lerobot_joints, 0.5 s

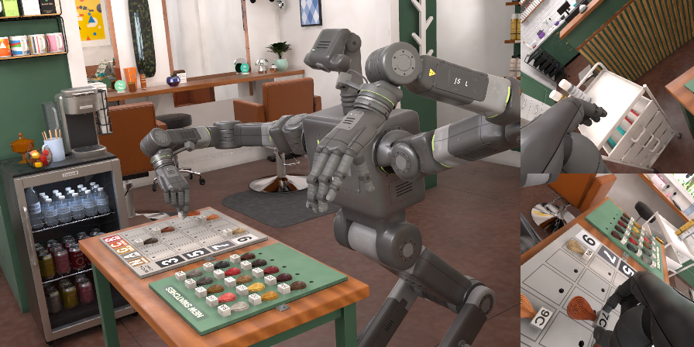R joints 71 78 -59 99 121 -84 -70, 396 -353 916, 0 1 -100, 1 100 1, 10, tips 15 29 124, 16 62 125, 7 45 63, -10 43 56, -22 42 51. L joints 3 111 30 98 105 -76 19, 439 432 1149, 0 0 -100, -100 0 0, 96, tips 15 12 123, 21 -106 124, 4 -106 125, -13 -107 122, -28 -104 102. Torso joints 226. Base. Camera 1007 1127 1430, -50 -83 -26, -84 53 -8
{"right_j1.pos": 70.6, "right_j2.pos": 78.2, "right_j3.pos": -58.9, "right_j4.pos": 99.3, "right_j5.pos": 121.2, "right_j6.pos": -83.7, "right_j7.pos": -69.7, "right_grip.pos": 10, "right_thumb_x.pos": 15.2, "right_thumb_y.pos": 28.8, "right_thumb_z.pos": 124.0, "right_index_x.pos": 15.5, "right_index_y.pos": 62.3, "right_index_z.pos": 125.3, "right_middle_x.pos": 6.5, "right_middle_y.pos": 44.6, "right_middle_z.pos": 63.0, "right_ring_x.pos": -9.9, "right_ring_y.pos": 43.1, "right_ring_z.pos": 55.8, "right_little_x.pos": -21.7, "right_little_y.pos": 41.6, "right_little_z.pos": 51.2, "left_j1.pos": 2.5, "left_j2.pos": 111.3, "left_j3.pos": 29.9, "left_j4.pos": 98.3, "left_j5.pos": 104.6, "left_j6.pos": -75.6, "left_j7.pos": 19.0, "left_grip.pos": 100, "left_thumb_x.pos": 15.0, "left_thumb_y.pos": 12.0, "left_thumb_z.pos": 123.1, "left_index_x.pos": 21.1, "left_index_y.pos": -105.6, "left_index_z.pos": 124.2, "left_middle_x.pos": 4.0, "left_middle_y.pos": -106.2, "left_middle_z.pos": 125.3, "left_ring_x.pos": -12.6, "left_ring_y.pos": -106.9, "left_ring_z.pos": 121.5, "left_little_x.pos": -28.2, "left_little_y.pos": -104.4, "left_little_z.pos": 102.2, "t1.pos": 226.1, "forward.pos": 0.0, "left.pos": 0.0, "turn_left.pos": 0.0}

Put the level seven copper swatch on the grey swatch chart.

{"right_j1.pos": 69.0, "right_j2.pos": 78.6, "right_j3.pos": -59.1, "right_j4.pos": 95.0, "right_j5.pos": 121.0, "right_j6.pos": -84.9, "right_j7.pos": -74.8, "right_grip.pos": 0, "right_thumb_x.pos": 16.2, "right_thumb_y.pos": 45.3, "right_thumb_z.pos": 119.9, "right_index_x.pos": 18.2, "right_index_y.pos": 45.4, "right_index_z.pos": 119.4, "right_middle_x.pos": 6.5, "right_middle_y.pos": 44.6, "right_middle_z.pos": 62.9, "right_ring_x.pos": -10.0, "right_ring_y.pos": 43.4, "right_ring_z.pos": 55.5, "right_little_x.pos": -21.1, "right_little_y.pos": 41.0, "right_little_z.pos": 51.4, "left_j1.pos": 2.5, "left_j2.pos": 111.4, "left_j3.pos": 29.9, "left_j4.pos": 98.3, "left_j5.pos": 104.6, "left_j6.pos": -75.7, "left_j7.pos": 19.0, "left_grip.pos": 100, "left_thumb_x.pos": 15.0, "left_thumb_y.pos": 12.0, "left_thumb_z.pos": 123.1, "left_index_x.pos": 21.1, "left_index_y.pos": -105.6, "left_index_z.pos": 124.2, "left_middle_x.pos": 4.0, "left_middle_y.pos": -106.2, "left_middle_z.pos": 125.3, "left_ring_x.pos": -12.6, "left_ring_y.pos": -106.9, "left_ring_z.pos": 121.5, "left_little_x.pos": -28.2, "left_little_y.pos": -104.3, "left_little_z.pos": 102.2, "t1.pos": 226.1, "forward.pos": 0.0, "left.pos": 0.0, "turn_left.pos": 0.0}
